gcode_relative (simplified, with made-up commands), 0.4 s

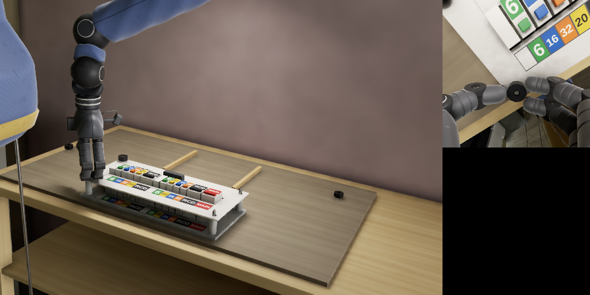R 475 -54 72, 0 0 -100, -70 -72 0, 22, tips 0 -24 158, 15 20 161, -15 20 161. Base. Camera -533 -772 598, 89 32 -33, 37 -93 8

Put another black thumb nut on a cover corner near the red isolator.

G91 G1 X0.0 Y0.0 Z0.0 A0.0 B0.0 C0.0 S28.8
M100 (thumb) 0.0 -0.6 0.1
M100 (index) 0.0 3.6 -1.1
M100 (middle) 0.0 2.5 -1.0
